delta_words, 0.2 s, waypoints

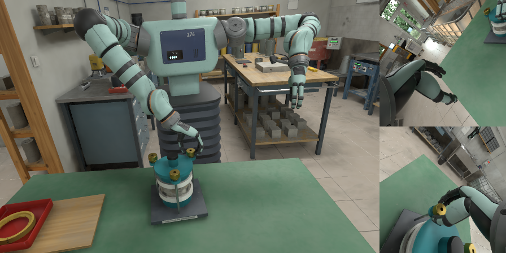R -24 400 670, 0 100 0, 98 0 -19, 28, tips 13 19 104, 20 60 105, 6 60 105. L 329 272 736, 0 100 0, 18 0 98, 56, tips 13 -5 105, 21 -73 106, 6 -73 105. Base. Camera 574, -3 42 91, 100 7 0

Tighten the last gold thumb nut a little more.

R right 1 down 1 near 1 tipaway 0 close 21t502525492i499487497m500486495 L right 1 tipaway 0 open 1t500500500i500500500m500500500 B500500500
